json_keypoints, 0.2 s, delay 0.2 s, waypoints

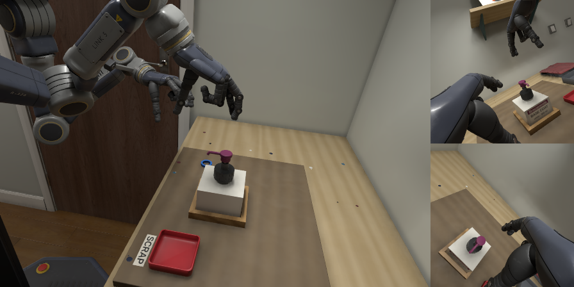R 536 -58 291, 0 0 -100, 100 0 0, 96, tips 15 -12 123, 24 105 124, 6 106 125, -10 40 66, -21 39 60. L 455 122 209, 35 -55 -76, -73 35 -59, 96, tips 15 12 123, 23 -106 124, 6 -106 125, -10 -40 66, -21 -39 60. Base. Camera 500 -583 514, 10 86 -49, 99 -7 8
{"right": {"points": [536.3, -57.5, 411.1, 478.1, -57.8, 291.2, 594.1, -57.8, 291.0], "thumb": [15.1, -12.3, 123.0], "index": [23.7, 105.4, 124.3], "middle": [6.1, 106.3, 125.3], "ring": [-9.7, 40.0, 66.2], "little": [-21.2, 39.3, 59.8]}, "left": {"points": [412.9, 188.0, 300.4, 412.7, 142.5, 175.1, 497.2, 102.0, 243.4], "thumb": [15.1, 12.3, 123.0], "index": [23.3, -105.6, 124.3], "middle": [6.0, -106.2, 125.3], "ring": [-10.0, -40.1, 66.5], "little": [-21.0, -39.2, 59.7]}, "base": [0.0, 0.0, 0.000]}

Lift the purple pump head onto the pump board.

{"right": {"points": [535.9, -57.4, 411.0, 477.7, -57.6, 291.1, 593.7, -57.7, 291.0], "thumb": [14.9, -12.0, 123.1], "index": [23.8, 105.4, 124.3], "middle": [5.4, 106.3, 125.3], "little": [-21.3, 38.7, 59.9]}, "left": {"points": [441.3, 153.5, 312.9, 444.6, 105.7, 188.5, 522.6, 61.1, 261.8], "thumb": [15.0, 12.0, 123.1], "index": [22.6, -105.7, 124.2], "middle": [5.5, -106.2, 125.3], "ring": [-10.1, -39.3, 67.2], "little": [-21.6, -39.2, 59.4]}, "base": [0.0, 0.1, 0.000]}
